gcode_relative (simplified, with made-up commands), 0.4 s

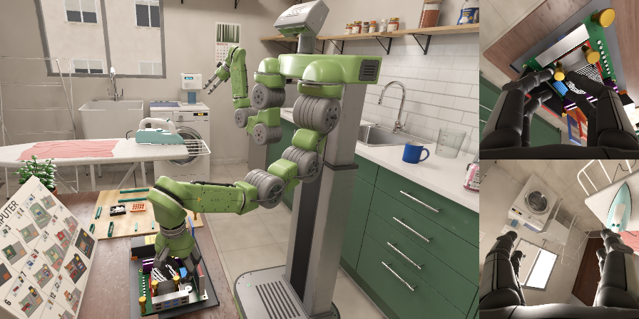R 222 -631 1231, 24 -75 -62, 74 56 -39, 126, tips 18 -74 147, 18 74 147, -18 74 147, -18 -74 147. L 536 358 838, -8 -17 -98, 85 -52 3, 23, tips 18 19 147, 18 -20 147, -18 -19 146, -18 19 146. Base. Camera 583 984 1381, -29 -90 -34, -96 29 4

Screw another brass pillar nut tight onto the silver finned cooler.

T2 G91 G1 X5.5 Y-2.3 Z7.3 A0.0 B0.0 C19.8 S23.1
